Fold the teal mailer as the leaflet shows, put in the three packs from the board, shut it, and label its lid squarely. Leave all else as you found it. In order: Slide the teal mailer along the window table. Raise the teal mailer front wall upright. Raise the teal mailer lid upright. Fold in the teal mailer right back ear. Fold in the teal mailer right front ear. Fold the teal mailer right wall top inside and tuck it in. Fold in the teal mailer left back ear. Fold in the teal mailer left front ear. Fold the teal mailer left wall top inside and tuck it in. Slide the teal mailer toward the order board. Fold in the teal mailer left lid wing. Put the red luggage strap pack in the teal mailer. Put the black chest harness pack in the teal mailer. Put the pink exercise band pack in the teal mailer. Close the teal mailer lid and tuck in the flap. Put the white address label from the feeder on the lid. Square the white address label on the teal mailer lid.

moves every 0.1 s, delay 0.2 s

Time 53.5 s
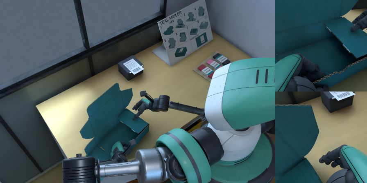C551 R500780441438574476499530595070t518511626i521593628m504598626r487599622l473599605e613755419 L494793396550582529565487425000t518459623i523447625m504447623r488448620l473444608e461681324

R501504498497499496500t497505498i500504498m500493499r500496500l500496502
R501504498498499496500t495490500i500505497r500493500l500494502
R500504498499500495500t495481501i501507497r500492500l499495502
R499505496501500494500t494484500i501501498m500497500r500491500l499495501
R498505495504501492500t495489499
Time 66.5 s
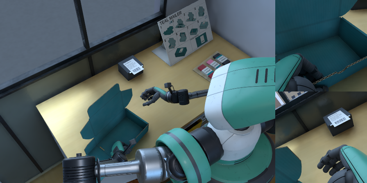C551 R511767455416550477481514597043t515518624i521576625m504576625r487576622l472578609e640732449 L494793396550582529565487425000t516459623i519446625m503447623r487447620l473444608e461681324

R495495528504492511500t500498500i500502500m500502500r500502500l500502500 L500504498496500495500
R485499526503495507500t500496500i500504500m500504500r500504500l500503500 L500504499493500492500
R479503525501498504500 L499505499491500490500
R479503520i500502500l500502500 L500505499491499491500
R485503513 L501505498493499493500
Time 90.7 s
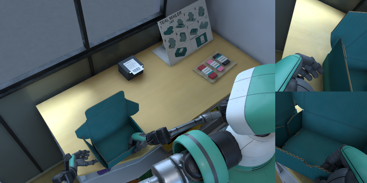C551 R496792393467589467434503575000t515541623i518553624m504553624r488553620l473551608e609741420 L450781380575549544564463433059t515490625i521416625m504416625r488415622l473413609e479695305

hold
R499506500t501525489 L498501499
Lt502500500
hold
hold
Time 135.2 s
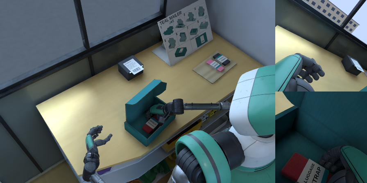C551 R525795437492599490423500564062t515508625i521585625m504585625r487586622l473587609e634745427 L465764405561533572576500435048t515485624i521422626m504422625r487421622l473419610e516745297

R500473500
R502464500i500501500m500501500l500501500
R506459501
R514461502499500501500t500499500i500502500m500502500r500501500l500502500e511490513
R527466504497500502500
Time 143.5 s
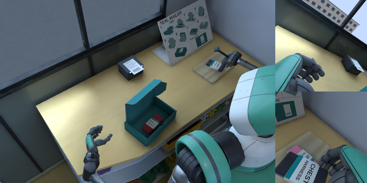C551 R623777521479597512548499588051t515515624i521581626m504581625r487575622l472577609e683726434 L465764405561533572576500435048t515485624i521422626m504422625r487421622l473419610e516745297

R402478395499445501500
R418474388500446500500
R438472392500450500500
R458475406499458501500
R475480430499469501500
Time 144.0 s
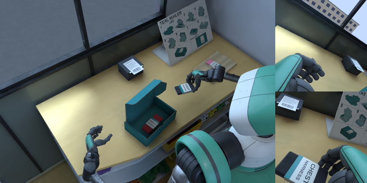C551 R576769479477597493469500595051t515515624i521581626m504581625r487575622l472577609e676731434 L465764405561533572576500435048t515485624i521422626m504422625r487421622l473419610e516745297

R488489460499482500500
R496495485499493500500
hold
hold
hold
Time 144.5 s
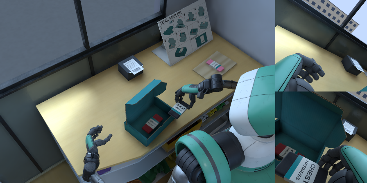C551 R560759442485597482423500564051t515515624i521580626m504581625r487575622l472577609e670733436 L465764405561533572576500435048t515485624i521422626m504422625r487421622l473419610e516745297

hold
R494503500
R486506500
R474511500
R464516500
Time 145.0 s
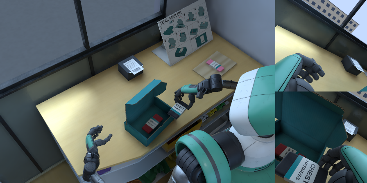C551 R559760442485597482423500564051t515515624i521580626m504581625r487575622l472577609e669733436 L466764405561533572576500435048t515485624i521422626m504422625r487421622l473419610e516745297

R458519500
R457519500
R458519500
R462521500
R471525500e475504495
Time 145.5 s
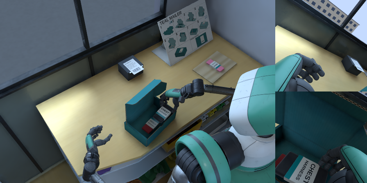C551 R539769442485597481423500564051t515515624i521581626m504581625r487575622l472577609e652738436 L465764405561533572576500435048t515485624i521422626m504422625r487421622l473419610e516745297

R482528501
R492531501
R498531500
R501526500
R501519500
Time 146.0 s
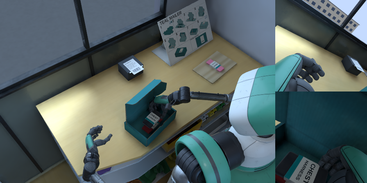C551 R528783442485597481423500564051t515515624i521580626m504581625r487575622l472577609e640741432 L465764405561533572576500435048t515485624i521422626m504422625r487421622l473419610e516745297

R500512500
R500507500t500510498i500493499m500496499
Rt500503500i500498500m500499500
Rt500499500i500501500m500501500l500501500
Ri500502500m500502500r500502500l500502500
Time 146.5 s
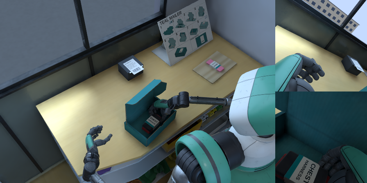C551 R528791442484597482423500564051t515515624i521580625m504581625r487575622l472577609e640744430 L465764405561533572576500435048t515485624i521422626m504422625r487421622l473419610e516745297

Rt500499500i500502500m500502500r500503500l500503500
Rt500498500i500502500m500503500r500504500l500503500
Rt500493500i500505500m500505500r500507500l500507500
Rr500510500l501507501
Rt500496500i500502500m500502500
hold
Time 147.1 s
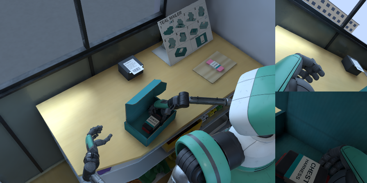C551 R528791442484597482423500564059t515511624i521584625m504585625r487580622l472582609e640744430 L465764405561533572576500435048t515485624i521422626m504422625r487421622l473419610e516745297

R500499500l499502499
R500493500l499502499
R500485500
R500474500l500501500
R502464499r500498500l500499500
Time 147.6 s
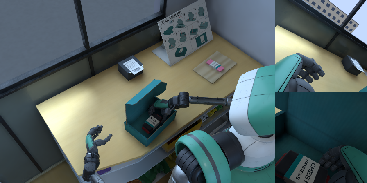C551 R528791442484597481423500564065t515507624i521587625m504587625r487587622l473588609e640744430 L465764405561533572576500435048t515485624i521422626m504422625r487421622l473419610e516745297

R511460499500500499500t500505500i500498500m500499500e508488512
R522463498501500498500t500502500m500498500l500497500e516488513
R535467496502500498500t500503500m500499500r500498500
R545472495503500497500t500507500i500496500m500497500
R549475494504500496500t500501500i500499500m500499500
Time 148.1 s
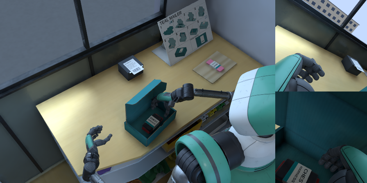C551 R533773442485597482423500564062t515509624i521585625m504586625r487586622l473587609e644739435 L465764405561533572576500435048t515485624i521422626m504422625r487421622l473419610e516745297

R546478494503500496500t500506500i500497500m500498500
R535483496502500497500t500497500i499500500
R523489498501499498500
R512495499i500501500
R504499499500500499500
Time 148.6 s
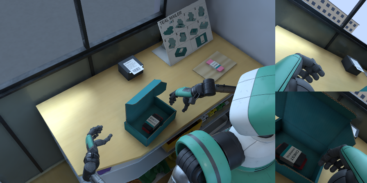C551 R555761439490599488423500564054t515514625i521582626m504584625r487584622l473586609e662735437 L466764405561533572576500435048t515485624i521422626m504422625r487421622l473419610e516745297

hold
hold
R500500501
R502501508500503500500
R506505525499511499500
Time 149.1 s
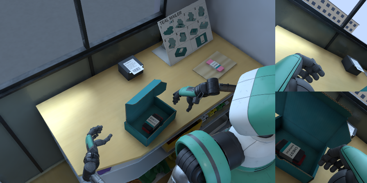C551 R558760439491599489423500564058t515510625i521583625m504583625r487584622l473586609e664734437 L465764405561533572576500435048t515485624i521422626m504422625r487421622l473419610e516745297

R515512550498522498500
R527517575497533498500
R543521594497543498500
R561522604499550498500e514494499
R581523606500555498500e515494499
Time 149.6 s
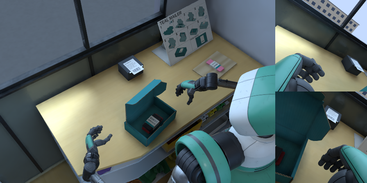C551 R564764458490599489445504583058t515510625i521583625m504583625r487584622l473586609e666734436 L465764405561533572576500435048t515485624i521422626m504422625r487421622l473419610e516745297

R596521598502556499500e515495498
R604518583503554499500e515496497
R602513565504548498500
R591510546505540498500
R571507529504530498500
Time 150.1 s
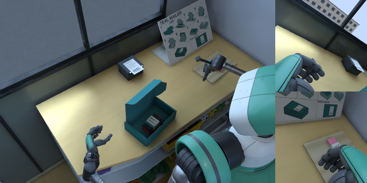C551 R605775509486599499534506594058t515510625i521583625m504583625r487584622l473586609e674731436 L465764405561533572576500435048t515485624i521422626m504422625r487421622l473419610e516745297

R543503515503518498500
R519501506502508499500
hold
hold
R499500500500500499500
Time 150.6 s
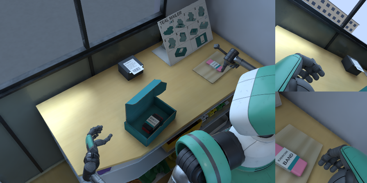C551 R636779523490599510573500569058t515510625i521583625m504583625r487584622l473586609e677730435 L466764405561533572576500435048t515485624i521422626m504422625r487421622l473419610e516745297

hold
R498501505
R496503511
R493505520500499500500
R490507527
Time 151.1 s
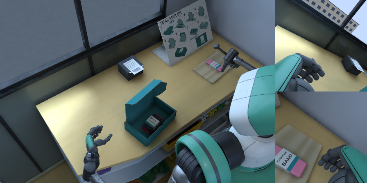C551 R636779524491599510573500568058t515510625i521583625m504583625r487584622l473586609e676730435 L466764405561533572576500435048t515485624i521422626m504422625r487421622l473419610e516745297

R489509530500499500500
R490510529500498500500
R493514522
R495519514
R497521507
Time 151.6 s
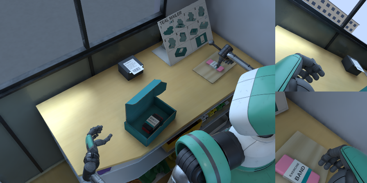C551 R631783537491599509571500570058t515510625i521583625m504583625r487584622l473586609e662729441 L465764405561533572576500435048t515485624i521422626m504422625r487421622l473419610e516745297

R499521503
R500515501
R500510500
hold
hold
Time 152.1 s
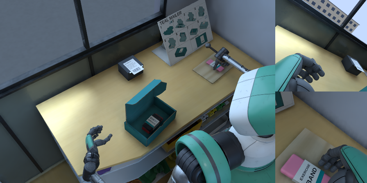C551 R630793541490599509571500570058t515510625i521583625m504583625r487584622l473586609e653728443 L465764405561533572576500435048t515485624i521422626m504422625r487421622l473419610e516745297

Rt500502500i500498500m500498500r500498500l500497500
Rt500508500i500492500m500492500r500492500l500492500
Rt500501500i500499500m500499500r500494500l500494500
Rt500506500i500497500m500499500r500494500l500495500
Rt500511498i500495499m500497499r500495500l500496500
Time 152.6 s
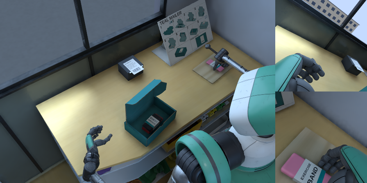C551 R630794541491599510571500570050t515514625i521579626m504579625r487580622l473581609e653729443 L465764405561533572576500435048t515485624i521422626m504422625r487421622l473419610e516745297

Rt501516498i500491499m500495500
Rt501513498m500495500r500497500l500497500
Rt501512498i500492499m500496500r500496499l500497500
Rt500512498i499491499m500495499l500497500
R500497500t500513498
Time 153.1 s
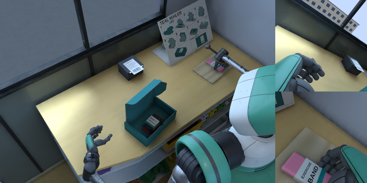C551 R630794541491599510571500570042t516520624i521577625m504577625r487575622l473575609e653729443 L465764405561533572576500435048t515485624i521422626m504422625r487421622l473419610e516745297

R500493500
R501486498i500492499
R502480495
R505477486
R508478476e537503490
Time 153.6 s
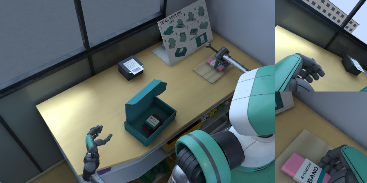C551 R630790541490599510571500570041t516519624i521576625m504575625r487574622l473573609e654729443 L465764405561533572576500435048t515485624i521422626m504422625r487421622l473419610e516745297

R510480468e542503487
R511483464e540501485
R509488470
R506491479
R503497489
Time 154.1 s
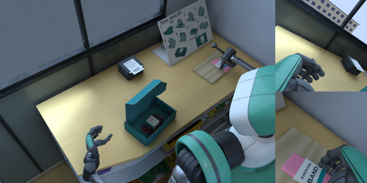C551 R635780527491599510571499570041t516519624i521576625m504575625r487574622l473573609e672730437 L466764405561533572576500435048t515485624i521422626m504422625r487421622l473419610e516745297

hold
hold
Rt499514498
hold
R494499498500498500500
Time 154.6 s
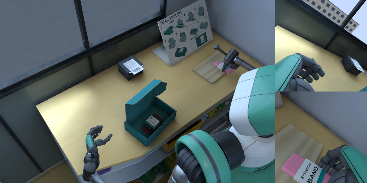C551 R636779523491599510571500570041t516519624i521576625m504575625r487574622l473573609e678730434 L465764405561533572576500435048t515485624i521422626m504422625r487421622l473419610e516745298

R479498493500491500500
R456496483500482500500
R434494470500472500500e495504500
R415491455500463500500e493504501
R404487437500455500500e491505501
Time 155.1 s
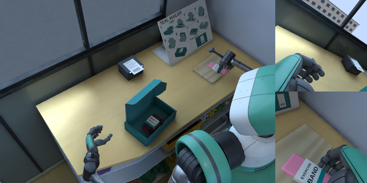C551 R627778520489599508562500579041t515519625i521576625m504575625r487574622l473573609e677731434 L466764405561533572576500435048t515485624i521422626m504422625r487421622l473419610e516745298

R400483418500449500500e488507500
R405478402499445501500e486507501
R417475392499444501500e484505502
R435474392499448501500e484504503
R455475402499455501500
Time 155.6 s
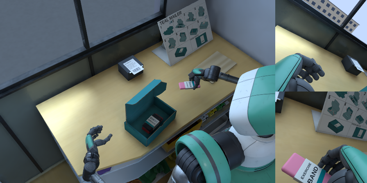C551 R575769478487599497475500597041t515519625i521576625m504575625r487574622l473573609e671734435 L465764405561533572576500435048t515485624i521422626m504422625r487421622l473419610e516745297

R473481423499465500500
R487488453499478500500
R495495480499490501500
hold
R501499501499500500500
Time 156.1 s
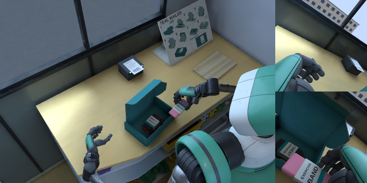C551 R558760440491599491424500566041t515519625i521576625m504575625r487574622l473573609e663735436 L465764405561533572576500435048t515485624i521422626m504422625r487421622l473419610e516745297

R501499501
R499500500
R492503500
R484507500
R471513501
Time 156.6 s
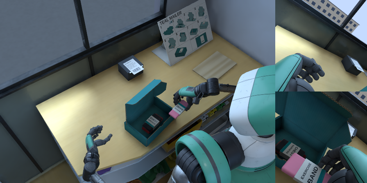C551 R557760439491599489423500564041t515519625i521576625m504575625r487574622l473573609e663735436 L465764405561533572576500435048t515485624i521422626m504422625r487421622l473419610e516745297

R461518501
R455520501
R454521500
R457522500
R463524500t499514497r500498500
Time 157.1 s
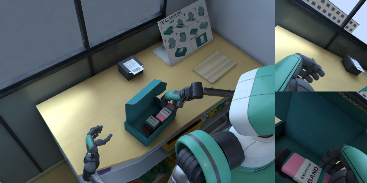C551 R542767439492599489423501564041t515519625i521576625m504575625r487574622l473573609e649739435 L465764405561533572576500435048t515485624i521422626m504422625r487421622l473419610e516745297

R475528500500501501500e480503493
R488531500
R496528501
R500523500
R500514500
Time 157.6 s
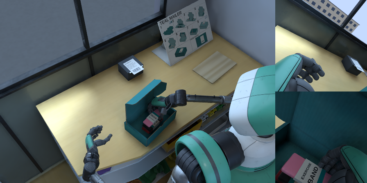C551 R526782439491599489423501564041t514520624i521576625m504575625r487575622l473573609e635741431 L465764405561533572576500435048t515485624i521422626m504422625r487421622l473419610e516745297

R500508499t500511498i500494499m500497499r501498500
R500503499t500504500i500498500m500499500r500499500
Rt500499500i500501500m500501500r500501500l500501500
Rt500499500i500501500m500502500l500502500
Rt500498500i500502500m500502500r500502500l500503500
Rt500498500i500502500m500503500r500503500l500503500
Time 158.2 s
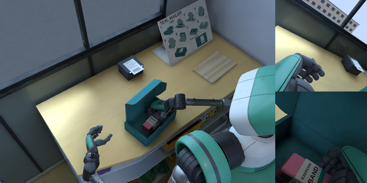C551 R526787439491599489423500564044t514518625i521577625m504576625r487576622l473573609e635743429 L465764405561533572576500435048t515485624i521422626m504422625r487421622l473419610e516745297

Rt500493500i500506500m500507501r500507500l500507500
Rt500495500i500504500m500508501r500505500l500508500
Ri500502500m500508501
Rm500502500
Rt501500500m500498500
hold
